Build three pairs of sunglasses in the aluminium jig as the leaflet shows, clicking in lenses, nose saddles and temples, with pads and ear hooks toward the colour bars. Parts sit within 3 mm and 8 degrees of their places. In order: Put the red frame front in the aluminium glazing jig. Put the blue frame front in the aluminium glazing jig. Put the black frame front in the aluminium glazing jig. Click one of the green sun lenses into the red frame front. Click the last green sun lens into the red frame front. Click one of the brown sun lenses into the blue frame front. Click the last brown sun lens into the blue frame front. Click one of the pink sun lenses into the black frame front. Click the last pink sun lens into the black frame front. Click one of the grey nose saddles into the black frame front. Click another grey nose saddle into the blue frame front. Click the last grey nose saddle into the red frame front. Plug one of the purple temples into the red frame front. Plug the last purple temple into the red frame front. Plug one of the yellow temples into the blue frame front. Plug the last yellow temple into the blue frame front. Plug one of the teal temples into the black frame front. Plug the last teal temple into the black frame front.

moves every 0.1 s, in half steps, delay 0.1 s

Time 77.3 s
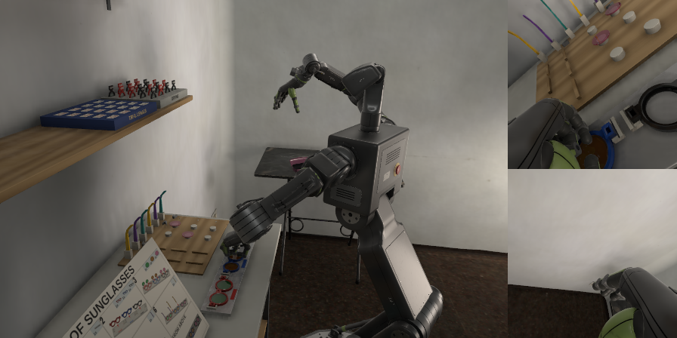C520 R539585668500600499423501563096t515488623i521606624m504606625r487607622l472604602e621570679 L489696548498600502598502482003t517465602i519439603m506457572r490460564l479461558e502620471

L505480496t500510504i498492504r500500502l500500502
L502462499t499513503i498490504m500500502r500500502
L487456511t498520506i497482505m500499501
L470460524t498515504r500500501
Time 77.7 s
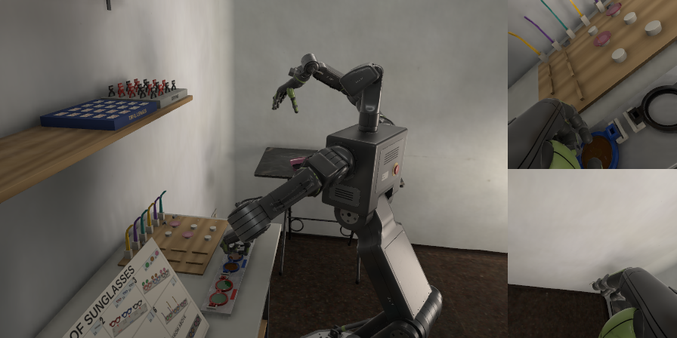C520 R538585668501600499423501563096t515488623i521606624m504606625r487607622l472604602e621570679 L489692548500600500598500482012t517472606i517434607m506457573r490460565l479461559e502618471

L447470541
L431478555
L422486560
L420492561e473528555
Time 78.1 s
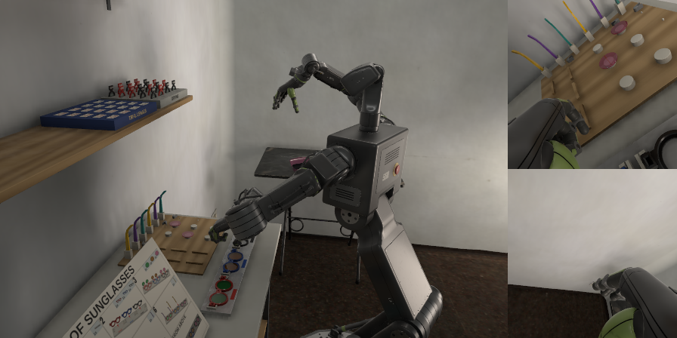C520 R538585668501600499423501563096t515488623i521606624m504606625r487607622l472604602e621570679 L478685556500600500598500482034t515487610i515419611m506456574r490460566l479461559e498620476

L423496562e472524559
L424496560
L426498559
L428500558
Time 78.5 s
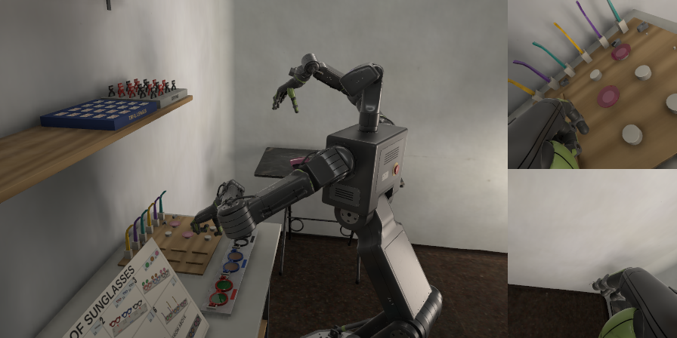C520 R538585668501600499423501563096t515488623i521606624m504606625r487607622l472604602e621570679 L460685570500600500598500482034t515487610i515419611m506456574r490460566l479461559e493626488

L436500551
L447500541501498502500
L462498529
L478498516
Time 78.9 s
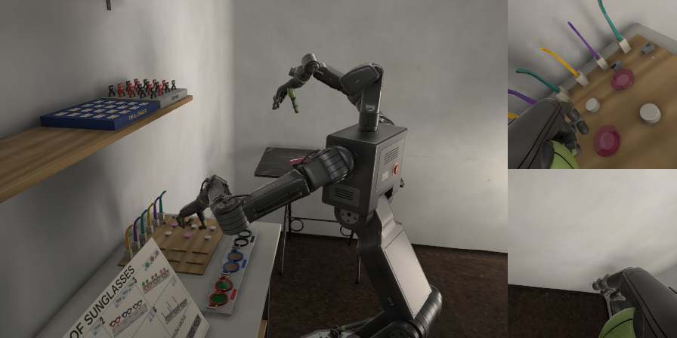C520 R538585668501600499423501563096t515488623i521606624m504606625r487607622l472604602e622570679 L445685581500600500598500482034t515487610i515419611m506456574r490460566l479461559e489630501

L492498507
hold
hold
L501518497
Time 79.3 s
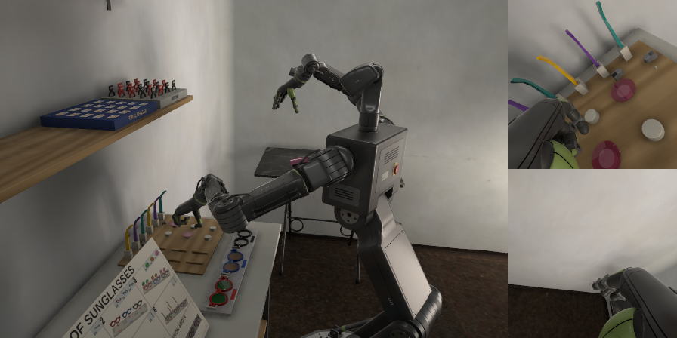C520 R538585668501600499423501563096t515488623i521606624m504606625r487607622l472604602e622570679 L442685584500600500598500482034t515487610i515419611m506456574r490460566l479461559e489631504

L499536498
L501542497501502502500
L501536497e502508506
L502520499
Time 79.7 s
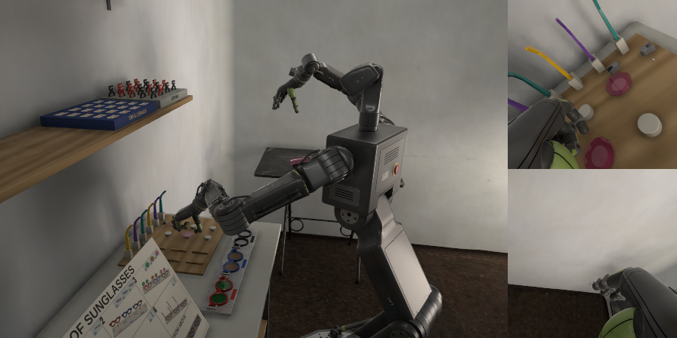C520 R538585668501600499423501563096t515488623i521606624m504606625r487607622l472604602e622570679 L441692583499600500598501482034t515487610i515419611m506456574r490460566l479461559e490633505

hold
hold
Lt501495497i501505497
hold
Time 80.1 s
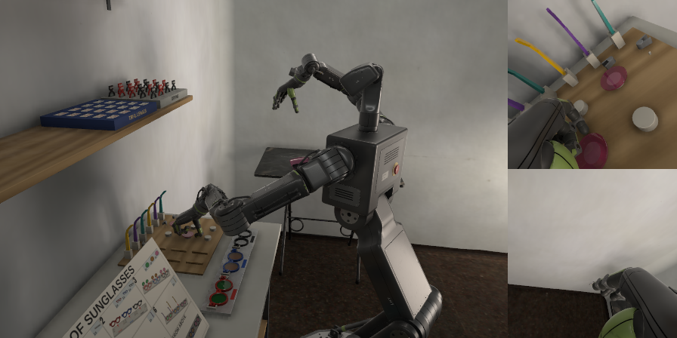C520 R538585668501600499423501563096t515488623i521606624m504606625r487607622l472604602e622570679 L441695583499600500598501482034t515487610i515419611m506456574r490460566l479461559e490634505

hold
Lt500496499i500503499
Lt500495499i500506499
Lt500498499i500502499
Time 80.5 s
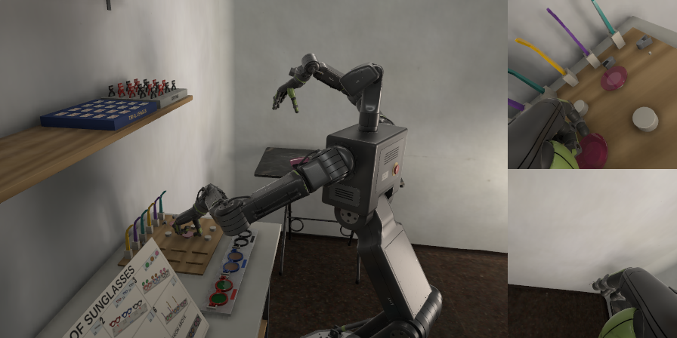C520 R538585668501600499423501563096t515488623i521606624m504606625r487607622l472604602e622570679 L441695583499600500598501482027t516482607i516424608m506456574r490460566l479461559e490634505

Lt500497499i500504498m500500497r500500497l500500498
hold
Lt500496499m500500497r500500497l501500497
Lm500500497r500500497
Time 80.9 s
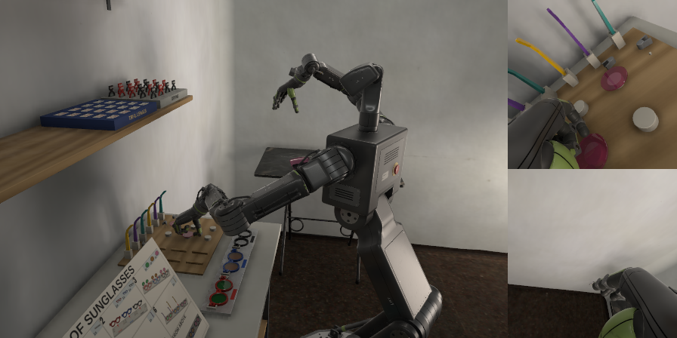C520 R538585668501600499423501563096t515488623i521606624m504606625r487607622l472604602e622570679 L441694583499600500598501482025t516481606i516426607m506456571r490460564l479461558e490634505

Li500504500m500500497r500500497l501499498
Lm500500497r500500497l500500498
hold
L502496499m500500497r500499498l500500498
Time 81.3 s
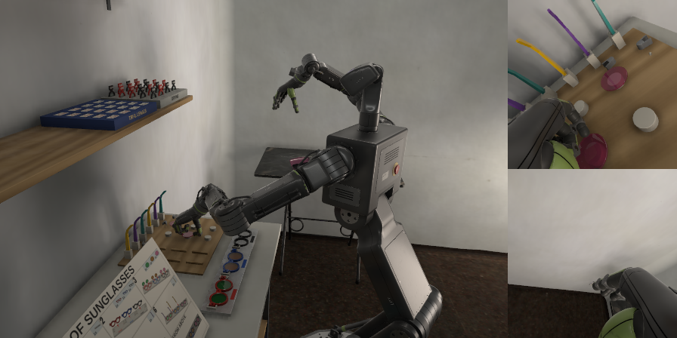C520 R538585668501600499423501563096t515488623i521606624m504606625r487607622l472604602e622570679 L441694583499600501598501482025t516481606i516426608m506456568r490460560l479460555e490634505

L504482499
L511466496
L533460492m500500499r499499499l500499499
L560466489
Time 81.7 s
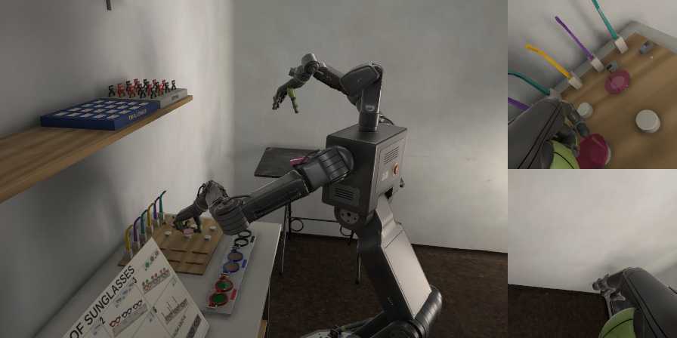C520 R538585668501600499423501563096t515488623i521606624m504606625r487607622l472604602e622570679 L443690583499600501598501482025t516480606i516426608m506456565r490459559l479460553e489632504

L583476483
L597484480r500499499l500499499
L603492479499500498500
L605496479e508504482
